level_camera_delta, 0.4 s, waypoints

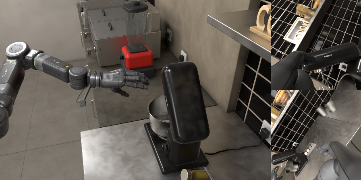R -340 353 189, 37 24 90, 80 42 -44, 96, tips 15 -12 123, 21 106 124, 4 106 125, -13 107 122, -28 104 102. L -20 529 794, 75 61 25, -65 63 43, 96, tips 15 12 123, 21 -105 124, 4 -106 125, -12 -106 122, -27 -101 104. Camera 1717, -2 55 83, 100 4 0

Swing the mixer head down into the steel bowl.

R502501500500500500500 L525475468529489459500t500500500i500500500m500500500r500500500l499497498
